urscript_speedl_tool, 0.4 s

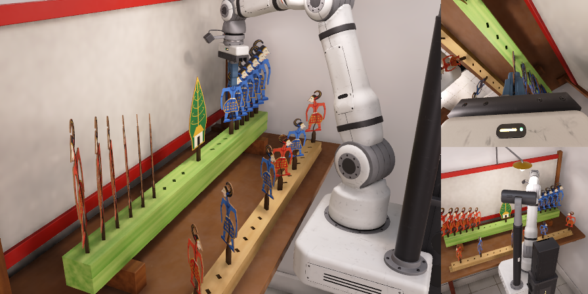R 41 358 1441, -1 100 -1, -52 1 86, 2. Base. Camera 1468, 0 38 93, 100 0 0

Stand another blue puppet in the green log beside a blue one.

speedl(in_tool([0.002, 0.000, 0.000, 0.00, -0.01, 0.00]), a=5)
rq_move(206)
set_base([0.000, 0.000, 0.000])
